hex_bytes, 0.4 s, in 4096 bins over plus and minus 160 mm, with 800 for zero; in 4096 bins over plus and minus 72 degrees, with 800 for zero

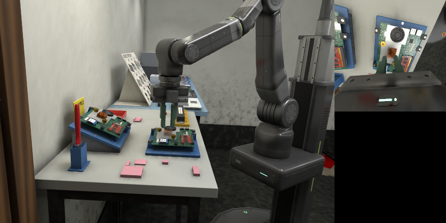R 12 236 808, 0 100 0, 97 0 24, 20. Camera 309, 1 24 97, 100 -4 0

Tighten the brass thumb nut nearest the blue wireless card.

9577898057FF7F82F0D18
